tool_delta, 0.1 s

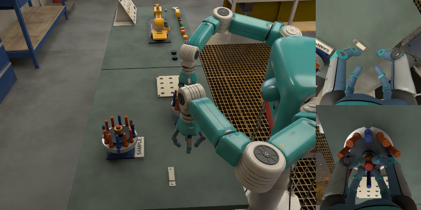R 122 749 1028, 0 100 -1, -72 1 69, 24, tips 0 -18 123, 19 0 123, 0 19 123, -18 0 123. L 91 704 663, 0 100 0, 100 0 -3, 45, tips 0 29 123, 29 0 123, 0 -29 123, -29 0 123. Base. Camera 890, -1 62 78, 100 2 0

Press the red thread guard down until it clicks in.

R500500498500500500503t500498500i501500500m500501500r499500500 L500500500500500500501t500500500i500500500m500500500r500500500 B500500500
